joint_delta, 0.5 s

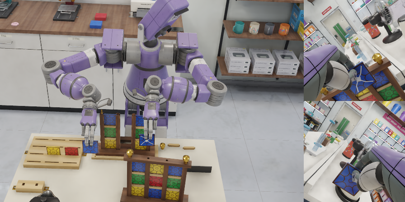R joints 84 66 -69 122 22 -59 70, 562 -237 290, 50 0 -87, 87 1 50, 0, tips 20 65 112, 21 76 126, 4 76 126, -10 38 59. L joints 100 25 -78 116 27 -95 81, 533 1 318, 39 0 -92, -92 1 -39, 0, tips 20 -65 112, 21 -76 126, 3 -76 125, -10 -38 59. Torso joints 492. Base. Camera 1759 -21 1367, -81 2 -58, -1 100 5

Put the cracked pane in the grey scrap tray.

R498500499499499501501500t499503498i500493499m500497499r500500500 L449513506434654566410500t500497498i500507499m500503499r500500500
